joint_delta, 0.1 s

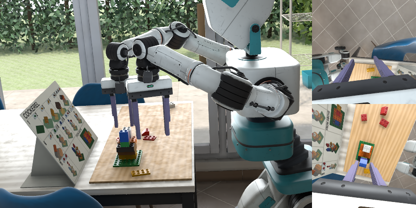R joints 121 -5 -119 52 -47 87 137, 530 20 163, 0 0 -100, -100 -3 0, 44. L joints 126 53 -100 99 -66 105 -34, 424 281 220, 0 0 -100, 99 16 0, 76. Torso joints 228. Base. Camera 387 1606 733, 1 -95 -30, -100 1 -7

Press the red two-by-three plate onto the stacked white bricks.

R514565525582473497318500 L500500500501500499500500 B500500500
